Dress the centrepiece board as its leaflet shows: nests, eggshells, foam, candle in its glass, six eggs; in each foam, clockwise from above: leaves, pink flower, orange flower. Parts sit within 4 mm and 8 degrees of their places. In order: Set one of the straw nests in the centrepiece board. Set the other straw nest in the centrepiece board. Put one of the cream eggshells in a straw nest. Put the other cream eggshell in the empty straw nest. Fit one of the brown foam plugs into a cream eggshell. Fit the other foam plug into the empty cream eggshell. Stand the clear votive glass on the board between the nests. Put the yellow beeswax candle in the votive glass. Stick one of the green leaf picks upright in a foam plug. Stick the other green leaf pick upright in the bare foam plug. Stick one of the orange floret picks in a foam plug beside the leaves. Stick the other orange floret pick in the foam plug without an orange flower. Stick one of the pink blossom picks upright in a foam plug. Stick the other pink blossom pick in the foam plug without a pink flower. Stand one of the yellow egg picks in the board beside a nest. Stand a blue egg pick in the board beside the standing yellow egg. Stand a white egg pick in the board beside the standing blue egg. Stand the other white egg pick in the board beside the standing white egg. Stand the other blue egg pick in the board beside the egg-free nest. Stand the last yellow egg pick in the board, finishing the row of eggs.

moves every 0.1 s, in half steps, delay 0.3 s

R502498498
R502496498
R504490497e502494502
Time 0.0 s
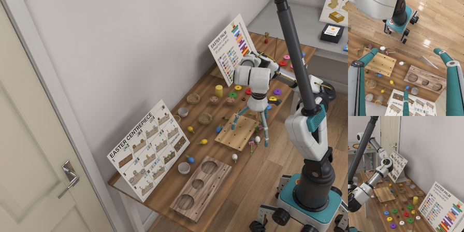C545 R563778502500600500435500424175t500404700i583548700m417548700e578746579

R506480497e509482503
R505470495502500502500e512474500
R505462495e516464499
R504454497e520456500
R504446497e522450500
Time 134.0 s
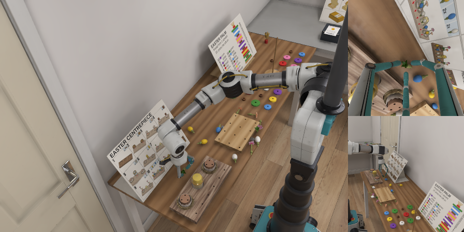C545 R478835496504597523515476596034t500476700i520512699m480512699e540732531

hold
hold
R505482495t500503500i498499500m502499500
R513466492502498500500t500503499i496498499m503498499
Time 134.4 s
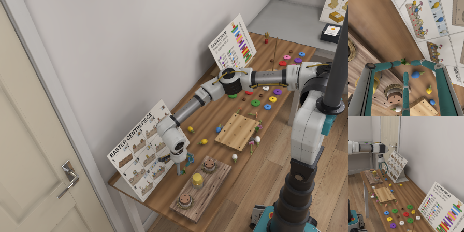C545 R478831496504597523515476596034t500476700i520512699m480512699e540730532

R521460490502494498500t500503499m503498499
R527472491502490498500t500501500i499500500m500500501
R522496496t500502500i498499500m502499500
R514518502500496498500t500500501i501500501m500500501
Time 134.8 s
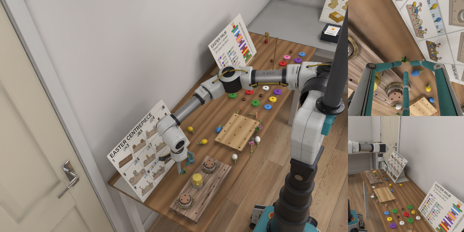C545 R479827495504597524513476596028t500479699i517510699m482510698e540728533

R507520505
R502512502
hold
hold
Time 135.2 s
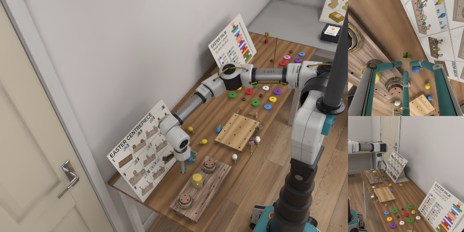C545 R482828496505597524510476596028t500480700i517510699m482510699e541728535

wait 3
R489512496500504500500
R479526494500508500500
R474538492500508500500
R477540494500508502500
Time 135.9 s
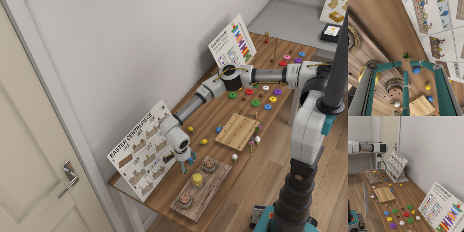C545 R482829496505597524510476596028t500480700i517510700m482510700e541729534

R487538498
R494532503
R501526504
R503518504500500500500
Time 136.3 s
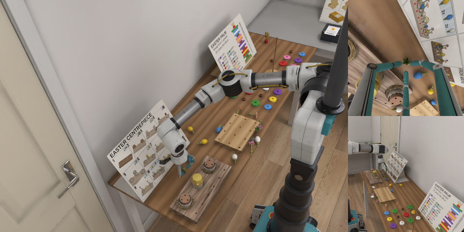C545 R478837495506597524515476596028t500480700i518510700m482510700e540734528

hold
hold
hold
Rt500503500i497499500m503499500
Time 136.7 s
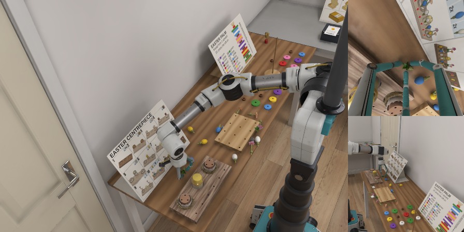C545 R478840496506597523515476596028t500480700i518510700m482510700e540736528

Rt500506500i495498500m505498500
Rm505497500
Rt500506500i496497500m504497500
Rt500506500i496497500m504497500
Rt500502500i496497500m505497500
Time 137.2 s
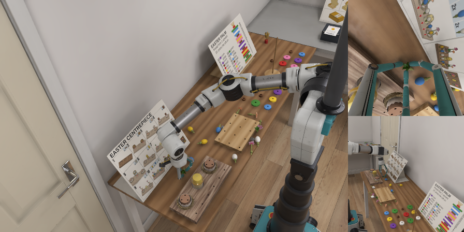C545 R478841496506597523515476596019t500485700i513508700m486508700e540736528

Rt500503498i496498498m504498498
Rt500503498i496497498
R500498498m503498498
R500490498
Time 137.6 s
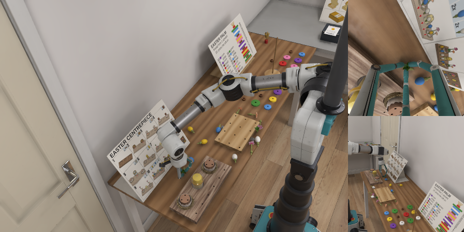C545 R478841496506597523515476596015t500487700i512507700m488507700e540736528

R502480498
R502468498
R502464500
R500466500
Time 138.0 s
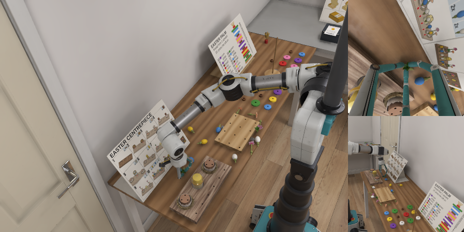C545 R478839496506597523515476596014t500487699i512507700m488507699e540735528

R500474498
R500484498
hold
R502496498
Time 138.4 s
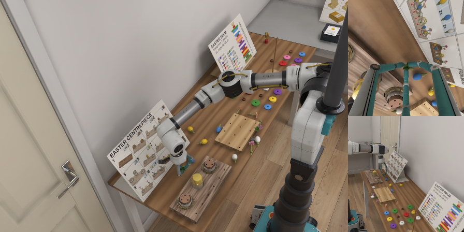C545 R478834496506597523515476596014t500487699i512507700m488507699e540732530

hold
hold
R502478498498500500500
R503456495494502503500
R505424491483504509500
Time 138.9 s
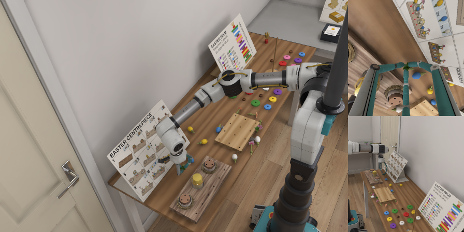C545 R478833496506597523515476596014t500487699i512507700m489507699e540732530

R508404486470506515500
R509388482455508522500
R512388478443510524500
R516400463436512528500
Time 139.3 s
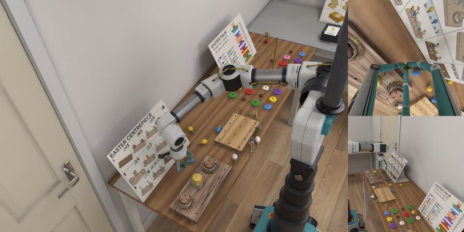C545 R478820493500599511519489598014t500487699i512507700m489507699e542726539

R519418446434512528500
R519446426432510526500
R519470413430510527500
R519494403429510525500
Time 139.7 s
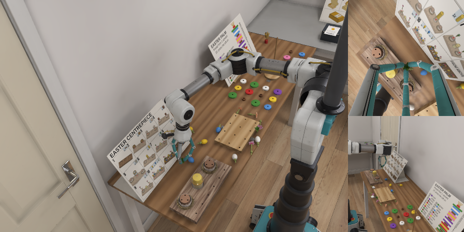C545 R479804486484596479524524594014t500487699i512507700m489507699e556726561

R521510401429510523500i496499498m502497499
R521530399431508522500
R519550403434506520500
R513574427446506518500
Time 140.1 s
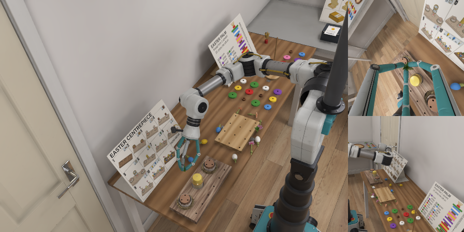C545 R482800465467572439521569569014t500487699i511507699m488506699e570744569

R508590452458504514500
R504584477473504509500
R504568489i498497499m504499499
R501538496
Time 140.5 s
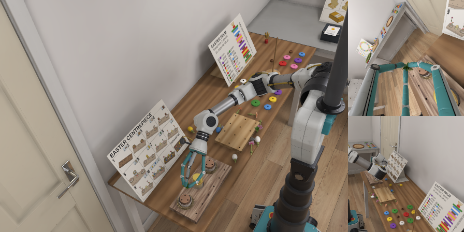C545 R483810452460548422516588545014t500487699i511507699m488506699e584772561

hold
hold
hold
hold
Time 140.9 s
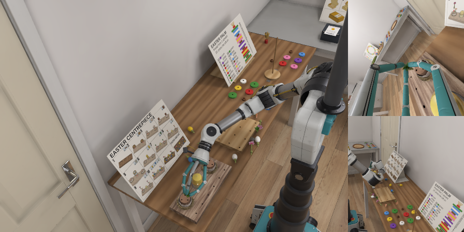C545 R484818451458542420515591540013t500487699i512506699m489507699e590781555

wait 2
R500506498
R500512498498500500500
R499514496
R499512496
R499510496
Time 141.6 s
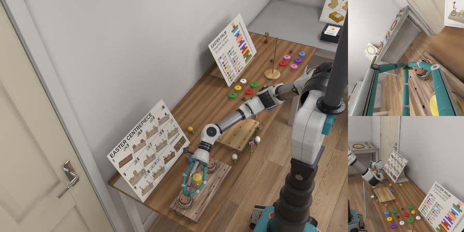C545 R484819451458542420515590540013t500487699i512506699m489507699e590782555

R500512498
R502510498i497499499m502497499
R502510498
R502508498
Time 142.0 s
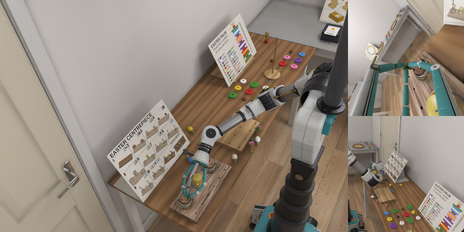C545 R483822451458541419515591539013t500487699i512506699m489507699e591783553

R500506498
hold
hold
hold
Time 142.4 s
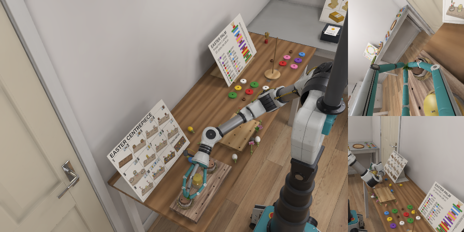C545 R484824451458541419515591539013t500487699i511507699m488506699e592784552

Rt500501500i499499500m502499500
Rt500499500i500499500m500500501
Ri501501500m499500500
Rt500498500i501501500m498501500
Rt500498500i502502500m498501499
